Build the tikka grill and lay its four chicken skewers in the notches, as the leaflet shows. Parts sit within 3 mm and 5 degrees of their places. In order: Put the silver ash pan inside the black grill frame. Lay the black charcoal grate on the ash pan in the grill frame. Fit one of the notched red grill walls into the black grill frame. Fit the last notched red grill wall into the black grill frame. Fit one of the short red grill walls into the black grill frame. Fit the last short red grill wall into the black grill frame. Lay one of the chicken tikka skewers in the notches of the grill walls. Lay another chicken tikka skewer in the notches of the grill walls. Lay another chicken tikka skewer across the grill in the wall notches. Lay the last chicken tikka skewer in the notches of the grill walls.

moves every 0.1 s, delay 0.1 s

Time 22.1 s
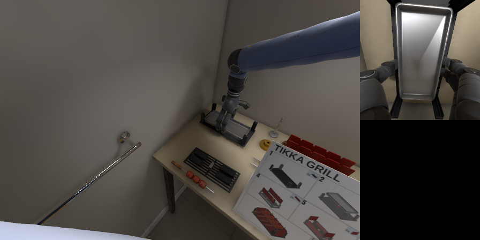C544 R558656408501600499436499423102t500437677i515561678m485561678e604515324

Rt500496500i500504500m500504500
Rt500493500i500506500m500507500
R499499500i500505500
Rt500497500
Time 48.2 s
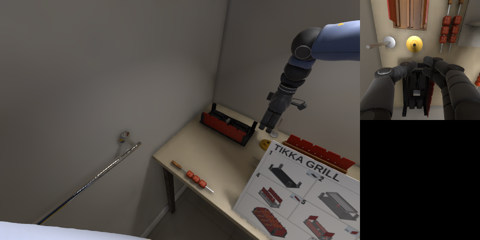C544 R596633377495600495436494423012t500482676i515517678m485517678e647509290

R555502478500499499500e524502469
R556502478e523503469
R555502479e521504470
R552501481e518503472
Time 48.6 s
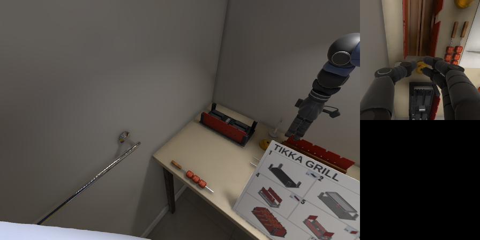C544 R621634368496600496437494423012t500482676i515517678m485517678e658509275

R547501482500500499500e515504476
R538500485e511503482
R529500490e508503487
R519500493e505503492
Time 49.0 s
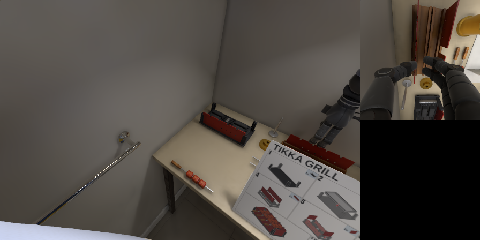C544 R640635361496600496437494423012t500482676i515517678m485517678e664510264

R511500496
R504499498
hold
hold
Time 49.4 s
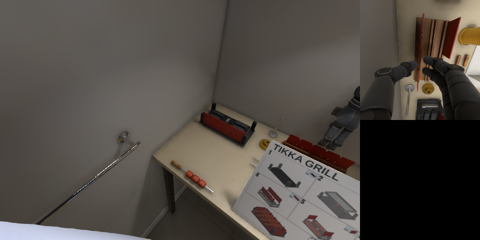C544 R648636359496600496437494423012t500482676i515517678m485517678e666510261

hold
hold
R499498500
hold
R498498500
R498498500
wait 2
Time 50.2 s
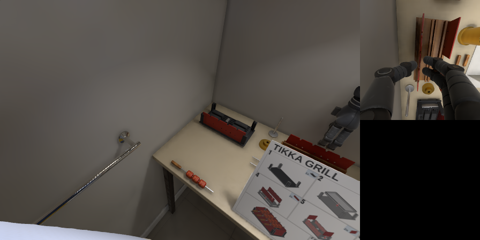C544 R648636359496600496437494423012t500482676i515517678m485517678e666510261

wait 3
R498505500
R497512500
R497517499
R498517499
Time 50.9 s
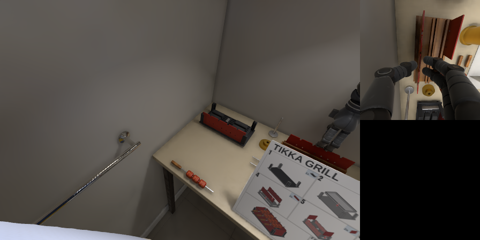C544 R648640359496600495437494423012t500482676i515517678m485517678e666512262

R498514499
R498508500t500503500i500496500m500497500
R499503500t500504500i500495500m500496500
R499501499t500504500i500495500m500496500
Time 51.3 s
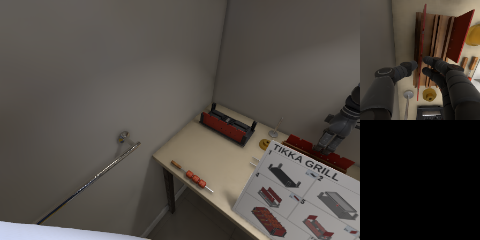C544 R648645359496600495437494423012t500482676i515517678m485516678e667515263

Rt500504500i500495500m500496500
Rt500504500i500495500m500496500
Rt500504500i500495500m500496500
Rt500499500i500499500m500496500
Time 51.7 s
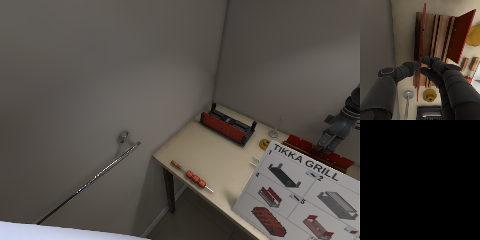C544 R648646358496600496437494423001t500487677i515511679m485511678e667516263

Rt500504498i500496498m500498499
R498499500t500512494i500490495m500493496
R498498500t500520491i500485493m500488494
R498491500t500521490i500484493m500486494
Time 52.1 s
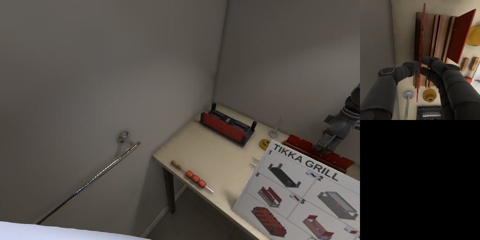C544 R648646358496600496437494423000t500488676i515509678m485509678e667516263

R497484501m500486494e497491500
R490479505500501500500
R480476511500502500500
R468476521500504500500i500484492
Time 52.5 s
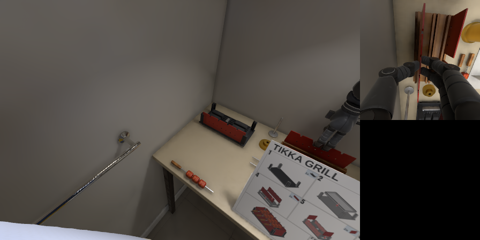C544 R645640360496600496436494424000t500490676i515509678m485509677e665512263

R459478529500505500500
R455481534500505499500e476494536
R455483536500504499500e473495538
R454483536500503500500e472497538
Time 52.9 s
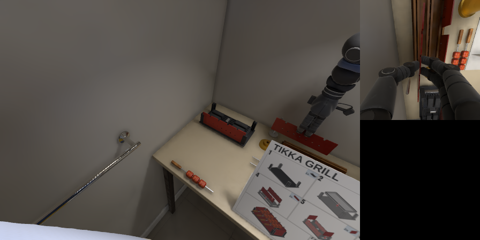C544 R631632371496600496431495428000t500490676i515509678m485509677e658509274

R454484535500503501500e471499538
R453486535e469500538
R452488535
R450490535501499500500
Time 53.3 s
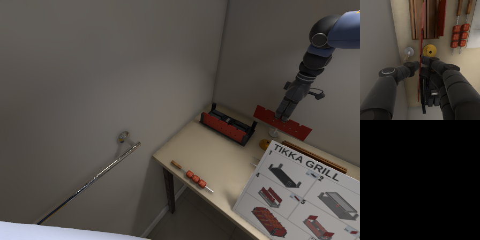C544 R609626389496600496428494430000t500490676i515509678m485509677e645506290

R450491534501498500500
R449494533500497500500e459503537
R449496532500496500500e456503536
R452498529501495499500e459505532
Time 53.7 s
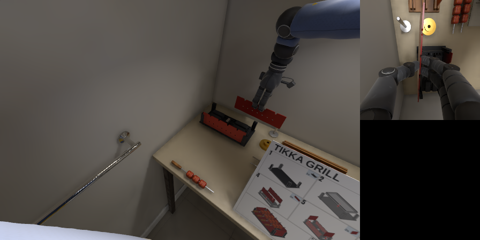C544 R587623403496600495431494428000t500490676i515509678m485509677e629507305

R457500525501496500500e464507527
R465502519501497500500
R473503514501497500500
R482502510
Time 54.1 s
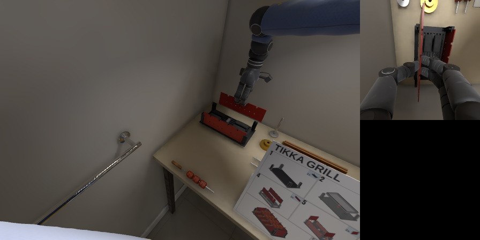C544 R571624413497600496435494424000t500490676i515509678m485509677e614508317

R489501506500499500500
R494499503
hold
R499498499501500500500
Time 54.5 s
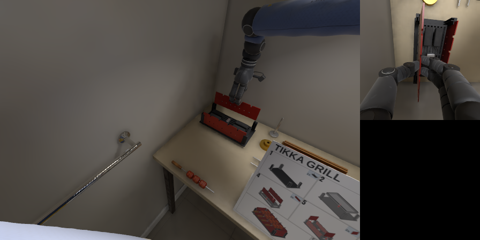C544 R567625416496600495436494423000t500490676i515509678m485509677e608510320

hold
hold
hold
hold
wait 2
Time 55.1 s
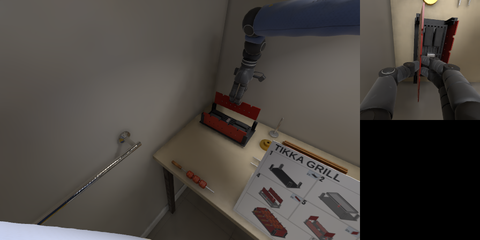C544 R567625416496600496436495423000t500490676i515509678m485509677e609510320

hold
Rt500518491i500485493m500485493
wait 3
R499499499
R500500500
R500500501
R500501502499501500500
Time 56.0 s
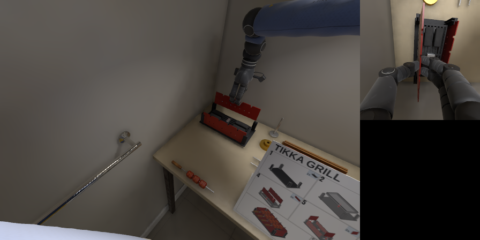C544 R567625416496600496436495423000t500490676i515509678m485509677e609510320

R501502502
R502502502500501500500
R502501502
R501502502500501501500
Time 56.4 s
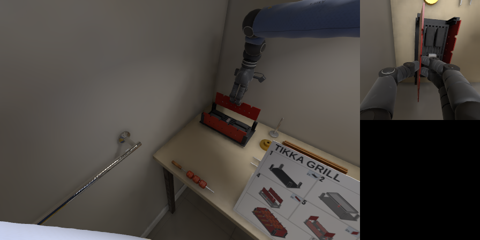C544 R568627417496600495435494424000t500490676i515509678m485509677e609511321

R500503501
R499503500
R499502500
R498503499
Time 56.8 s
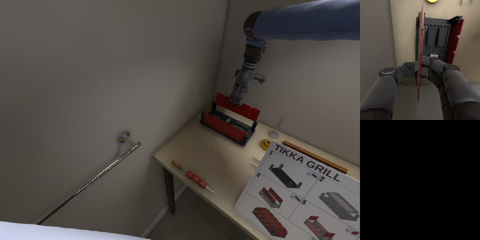C544 R569628418495600495435493425000t500490676i515509678m485509677e609513321

R498503499
R499502500
R499500500
hold
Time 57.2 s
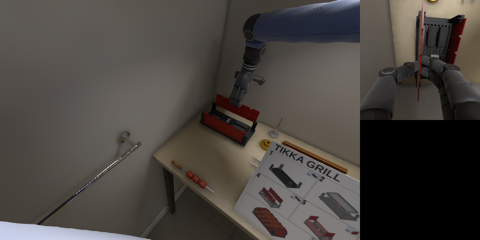C544 R569630418495600495435493424000t500490676i515509678m485509677e609514321

hold
hold
R499504499
R499511499
R498518499
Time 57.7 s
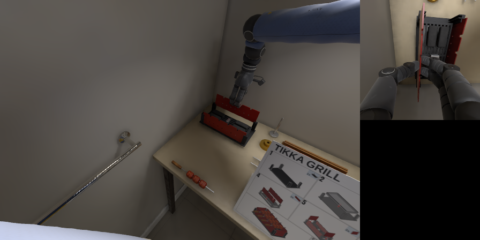C544 R569631418495600495435493424000t500490676i515509678m485509677e609515322

R498522499
R499520499
R499514500t500514493i500488495m500488494
R498508500t500505498i500496498m500496498
